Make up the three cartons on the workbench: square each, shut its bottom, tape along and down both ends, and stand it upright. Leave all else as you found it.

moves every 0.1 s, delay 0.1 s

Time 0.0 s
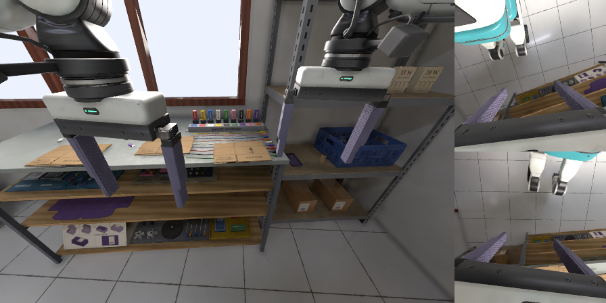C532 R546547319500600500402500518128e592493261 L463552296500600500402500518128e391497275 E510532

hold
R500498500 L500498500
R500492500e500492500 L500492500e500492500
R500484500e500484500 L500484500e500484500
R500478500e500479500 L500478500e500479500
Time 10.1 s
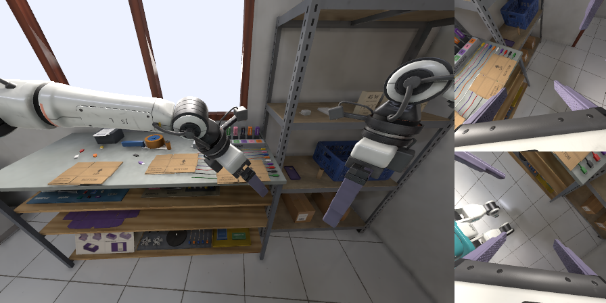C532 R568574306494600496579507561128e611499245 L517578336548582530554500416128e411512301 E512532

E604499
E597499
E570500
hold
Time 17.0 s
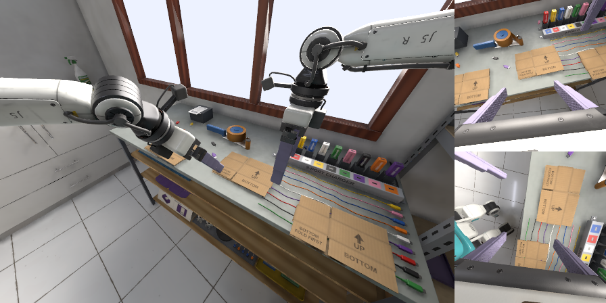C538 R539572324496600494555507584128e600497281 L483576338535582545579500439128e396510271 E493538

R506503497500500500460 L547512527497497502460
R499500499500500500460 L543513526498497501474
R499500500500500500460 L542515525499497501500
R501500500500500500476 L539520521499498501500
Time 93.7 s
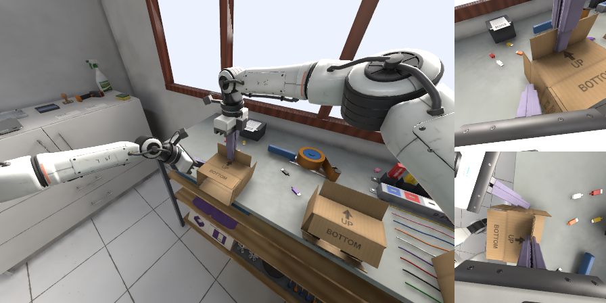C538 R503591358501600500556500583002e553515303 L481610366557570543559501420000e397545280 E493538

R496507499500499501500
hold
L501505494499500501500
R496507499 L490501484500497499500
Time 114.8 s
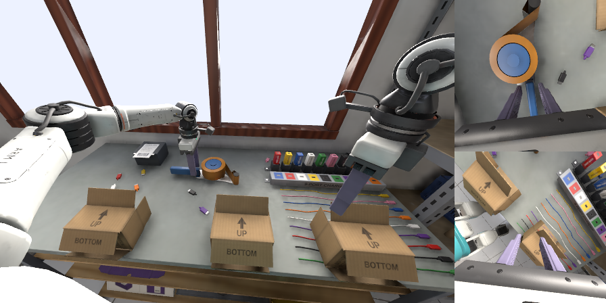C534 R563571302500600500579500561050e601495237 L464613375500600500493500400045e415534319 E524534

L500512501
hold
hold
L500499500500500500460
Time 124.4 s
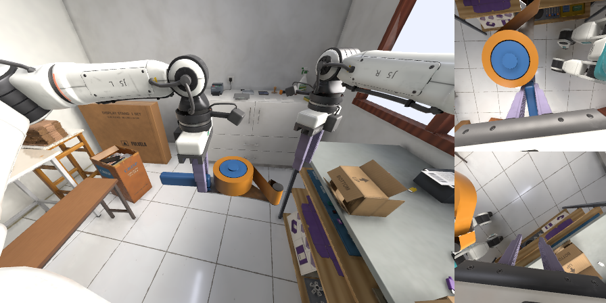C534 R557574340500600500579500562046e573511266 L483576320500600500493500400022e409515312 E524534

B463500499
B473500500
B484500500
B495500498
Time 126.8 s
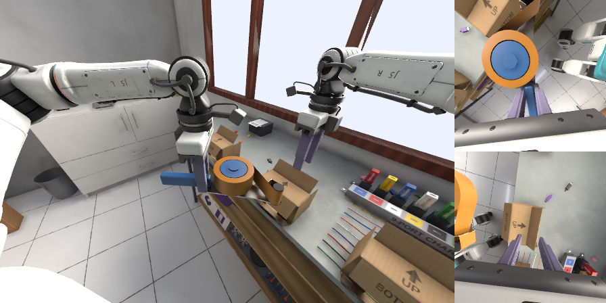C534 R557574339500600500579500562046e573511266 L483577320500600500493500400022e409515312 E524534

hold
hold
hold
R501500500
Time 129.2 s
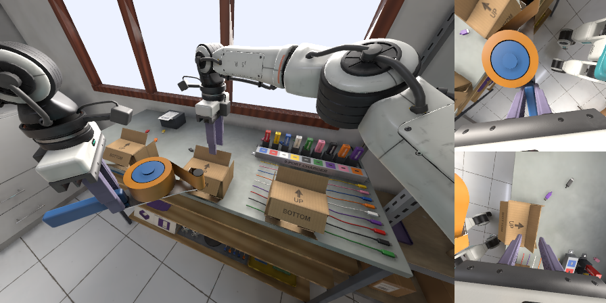C538 R490580355500600500536500593046e541513300 L438577298500600500545500411022e377514254 E493538

R500528501 L524544493501504499500
R501525500 L524543494501504499500
R500516499 L520539498501503498500e511511517
R500505500500500500492 L517535501501502498500
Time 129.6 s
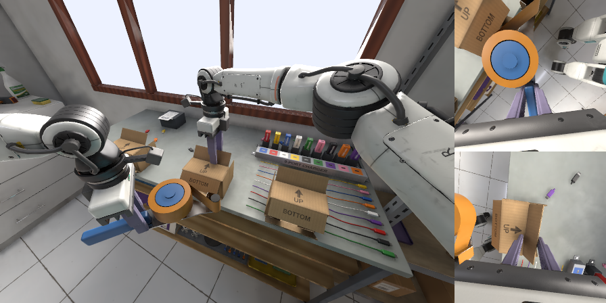C538 R489591355500600500536500593038e542518302 L447596296500600500540500408022e380520261 E493538

R500500500 L514533503501502498500
R500500500500500501492 L513530506
L512519513501502499500
R500501500500500500492 L510508518
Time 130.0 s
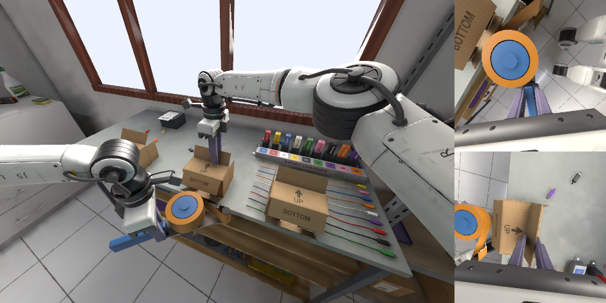C538 R489592355499600500537500593023e542518302 L453611298500600500538500408022e385525268 E493538

L506501513501501499500
R500501500500500500493
hold
R500501501500500500497
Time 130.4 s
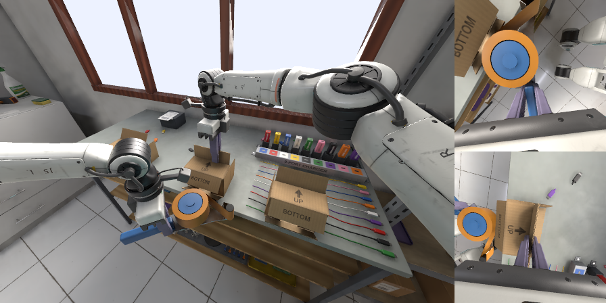C538 R489592355499600500536501593009e542518302 L455612302501600501536500407022e388527272 E493538

L501498501
R500500500501500500497
hold
hold
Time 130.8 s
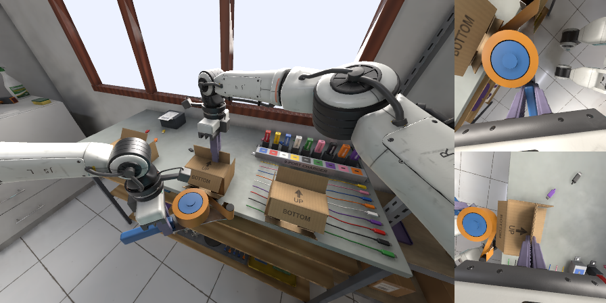C538 R489592355499600500536500593002e542518302 L456612302501600501537500407022e388527272 E493538

R500503500 L493499507
R500505500 L486499513500499499500
R499505500500500500500 L483499516500498499500
L483499517501498500500
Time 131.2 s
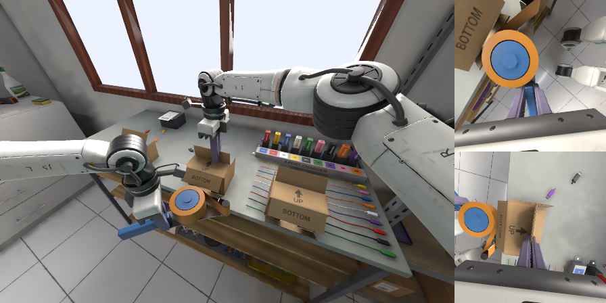C538 R489592355500600500536500593002e542518302 L452612305501600500537500407022e387527271 E493538

R499505501 L484499517501498500500
L484498516501497499500
R498505500 L487498511501493499500
L489498506501488499500e497495495
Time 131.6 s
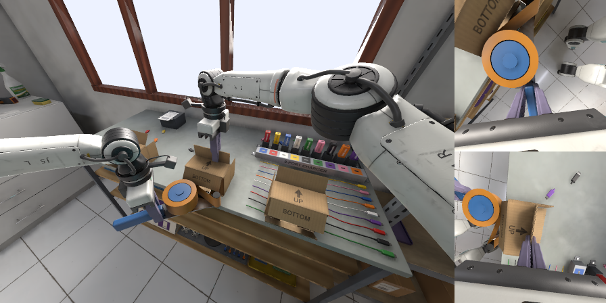C538 R489592356500600500537500593002e542519302 L445612312501600500540500408022e385528269 E493538

L489498502501487500500e496495494
R500505499 L487497501501488499500
L483498501501489499500
L482498501501489499500
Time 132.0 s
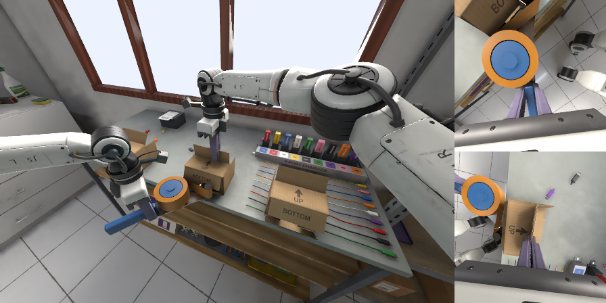C538 R489591356500600500537500593002e541519302 L439611312500600500555500417022e383527266 E493538

L482498501501489499500
L481498502501489499500
L481498503501489499500
L484498504502489500500
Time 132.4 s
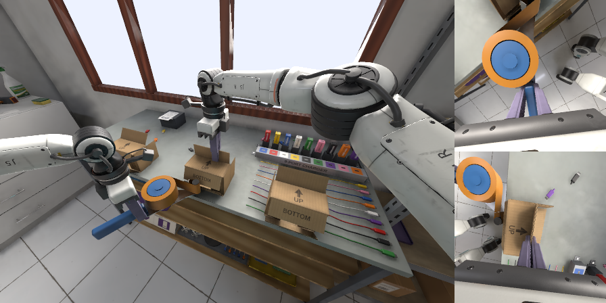C538 R489591356500600500537500593002e542519302 L430611312501600500565499424022e378528261 E493538

L496498508502490500500
L507498511501491500500
L509499509
L505499505
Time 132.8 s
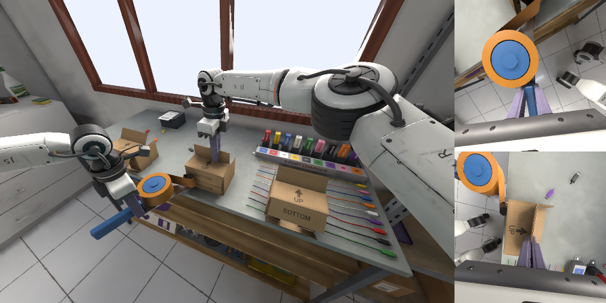C538 R489591356500600500538500593002e542519302 L429611315500600500573500432022e378528261 E493538

L506499503501500499500
L510498503501503499500
L514498503502504499500
L512498505502505499500
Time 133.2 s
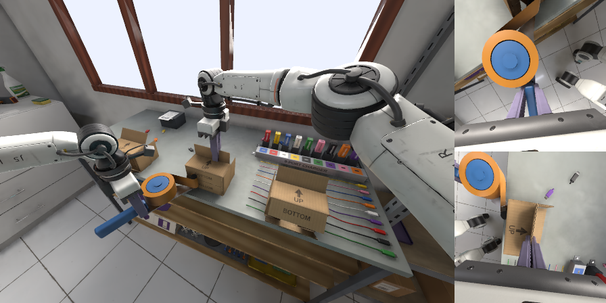C538 R489591356500600501538500593002e542519302 L432611315500600499571499429022e380528263 E493538

L503498514502510499500
L493498523501514499500
L489498527501516499500
L490498528502517499500
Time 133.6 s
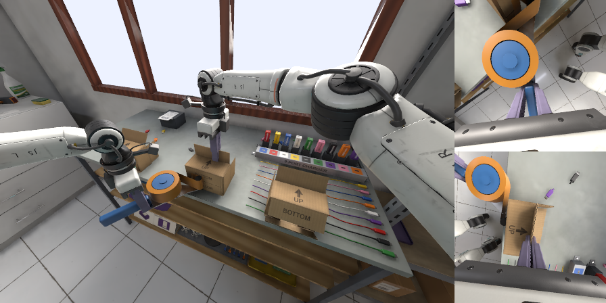C538 R489591356500600501538500593002e542519302 L431611321501600499556499417022e382528266 E493538

L492499529502517499500
L493499529502517500500e513500514
L495499529502517500500
L497499527502516500500
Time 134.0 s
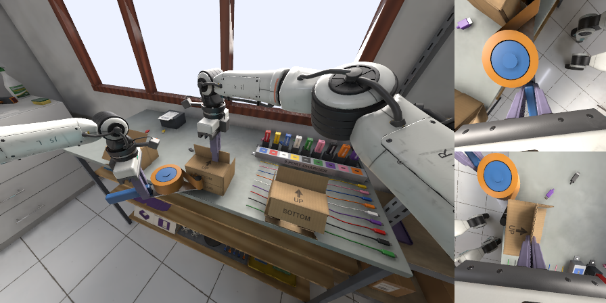C538 R489592356500600501537500593002e542519302 L427611333501600499531499405022e386530270 E493538

L500499517502509499500
L502498506
L495498494
L484498485501497499500
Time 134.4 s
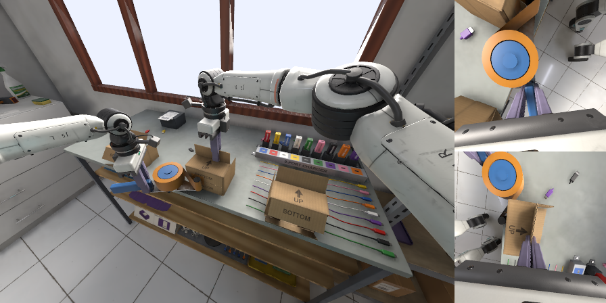C538 R489592356500600501538499593002e542519302 L426611338500600500519500402022e390531274 E493538

L472499483500493499500
L466499488500488499500
L466499493500484499500
L471499496500484499500
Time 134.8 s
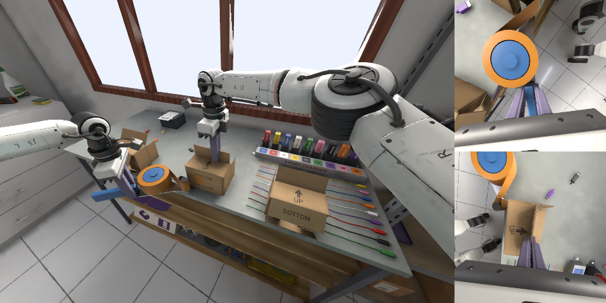C538 R489592356500600500537500593002e542519302 L414611332501600501532501405022e382531266 E493538

L485499505500489499500
L500499514500493500500
L510499520500496500500
L514498522501497500500
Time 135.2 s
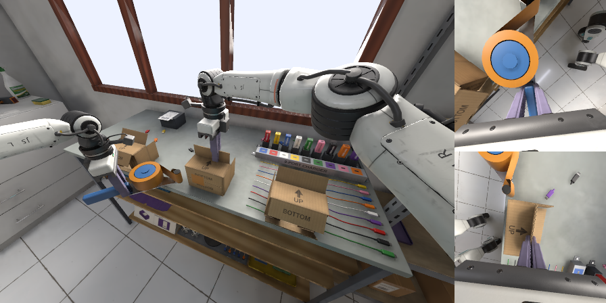C538 R489592356500600500537500593002e542519302 L408611334501600500546500411022e381531265 E493538

L515498523502497499500
L514499521501497499500
L508499513
hold
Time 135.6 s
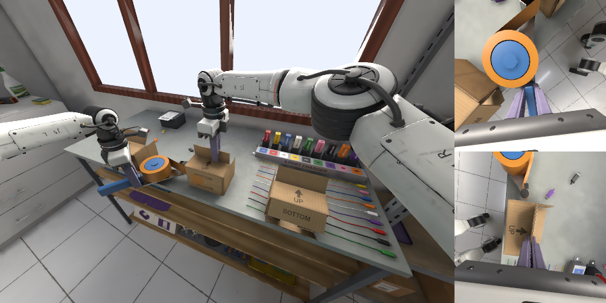C538 R489592356500600500537500593002e542519302 L415611344501600500550499414022e389532273 E493538

hold
hold
L505499500
L510499499e501495500
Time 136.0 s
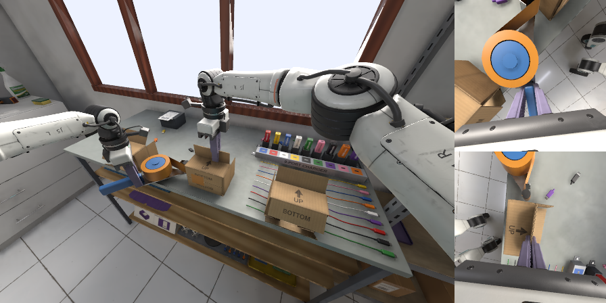C538 R489592356500600500537500593002e542519302 L415611344501600500550500414022e390532274 E493538

L513499499
L511499497501501499500
L506499490
L500499482
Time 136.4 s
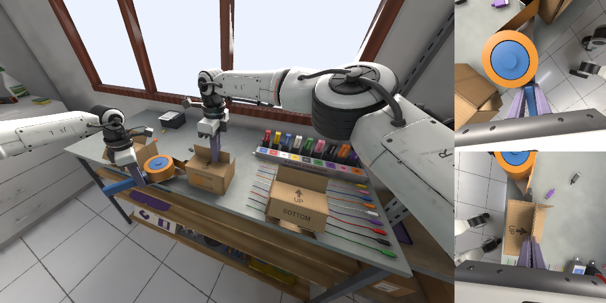C538 R489591356500600500537500593002e542519302 L418611344500600501552501415022e391531274 E493538

L496499478
L494499478500503498500
L492499479500500498500
L490499479500497499500
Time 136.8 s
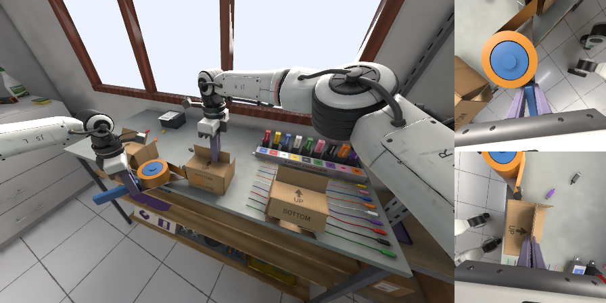C538 R489591356500600500537500593002e542519302 L415611334501600501553501415022e384530268 E493538

L498499472500492499500
L509499466500486499500
L522499465500483499500
L530499470500482499500
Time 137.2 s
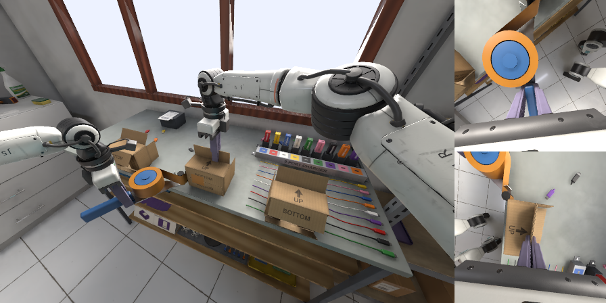C538 R489591356500600500537500593002e542519302 L417611322501600501565500424022e377529260 E493538

L529499481500484499500e503495503
L525499489500485499500e507494508
L529499487500485499500
L537499482501483499500
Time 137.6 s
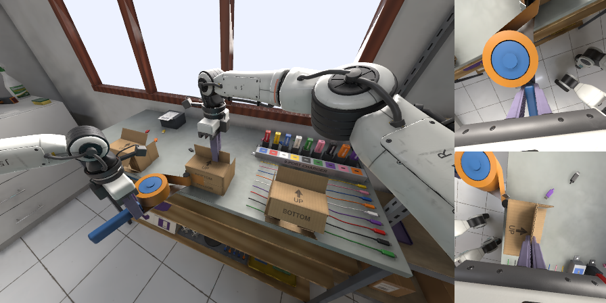C538 R489592356500600501538500592002e542519302 L429611313500600500581500441022e377528259 E493538

L542498480501482499500
L543498481501482499500
L544498482501482499500
L545498484501482499500e524494523
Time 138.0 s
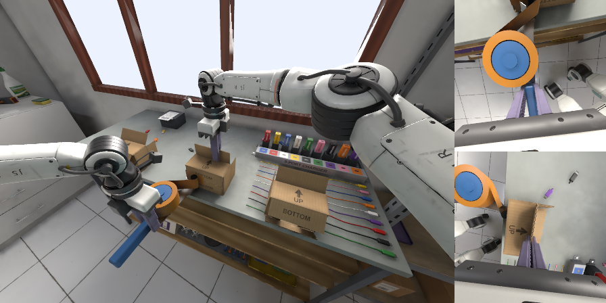C538 R489591356500600501538499592002e542519302 L446611302500600500593500464022e381526265 E493538

L546498486501483499500e529492525
L547498487501484499500
L548498489502484499500
L549498491502484499500
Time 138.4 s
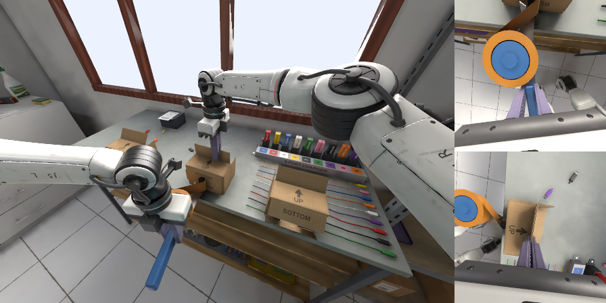C538 R489591356500600501538499592002e542519302 L465611294500600500600500490022e393524275 E493538

L549498493501484499500
L549498494501485499500
L549499496502485499500
L549499497502485499500e548498515
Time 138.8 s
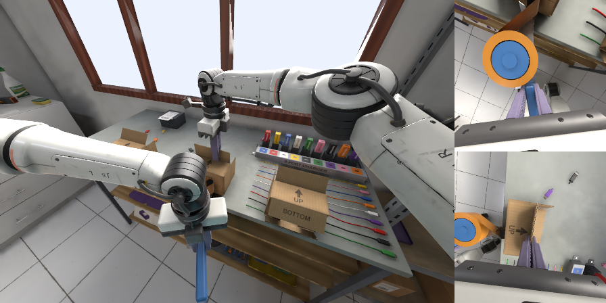C538 R489591356500600501537499593002e542519302 L485611289499600500599500517022e410523285 E493538

L549498499501486499500e549499512
L547498499501486499500e547500508
L540499496501489499500e539501505
L531499493501492499500e532500502
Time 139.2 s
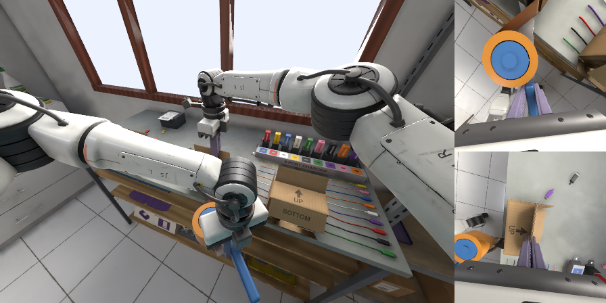C538 R489591356500600501537499593002e541518302 L504611287500600500591500541022e430523290 E493538

L524499499501495500500
L518499508501497500500
L508498511
L499499509
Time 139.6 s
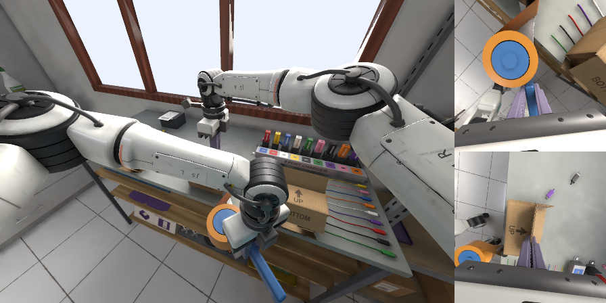C538 R489591356500600500537500593002e541519302 L514611288501600501589499547022e441524291 E493538

L494499509
L494499509
L496499512501500502500
L499499515501499502500
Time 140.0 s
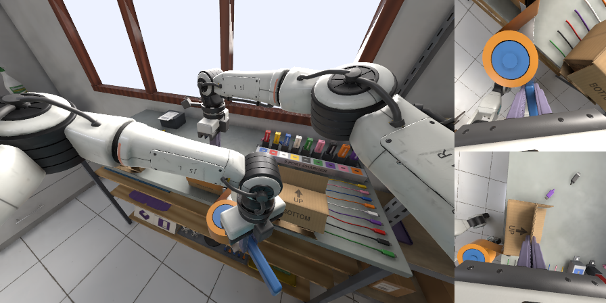C538 R489591356500600500537500593002e541519302 L513611291501600501589499545022e439525291 E493538

L500499517501499501500
L500499517501500501500
L500499516501500501500
L499499515501500501500
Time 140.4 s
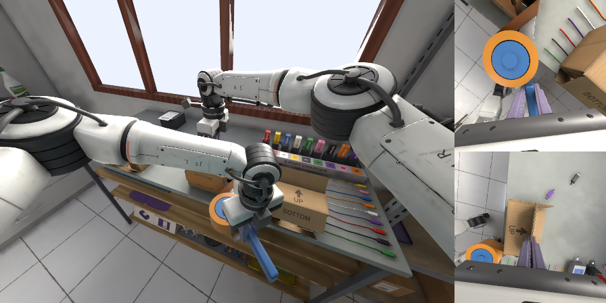C538 R489591356500600500537500593002e541519302 L514611297501600501591499541022e440526291 E493538

L490499508501505501500
L479499501501511501500
L473499498501514501500
L474499499501513501500
